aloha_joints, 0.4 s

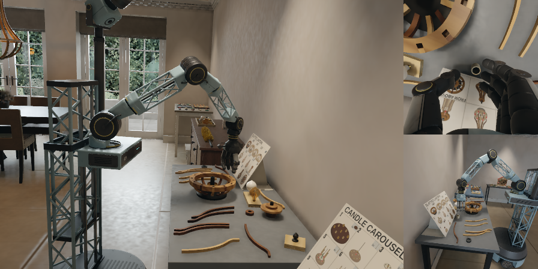R joints -13 52 29 90 -32 47 -61, 685 392 106, 0 -1 -100, -44 90 0, 46, tips 0 -36 176, 30 33 178, 0 33 178, -30 33 178. Torso joints 493. Base. Camera 655 -1475 674, -8 98 -20, 99 10 5
[-0.228, 0.899, 0.501, 1.575, -0.550, 0.814, -1.070, 0.30, 0.000, -0.036, 0.176, 0.030, 0.033, 0.178, 0.000, 0.033, 0.178, -0.030, 0.033, 0.178, 0.493, 0.000, 0.000, 0.000]

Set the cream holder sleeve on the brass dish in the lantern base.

[-0.244, 0.970, 0.518, 1.507, -0.594, 0.818, -1.177, 0.30, 0.000, -0.036, 0.176, 0.030, 0.033, 0.178, 0.000, 0.033, 0.178, -0.030, 0.033, 0.178, 0.493, 0.000, 0.000, 0.000]
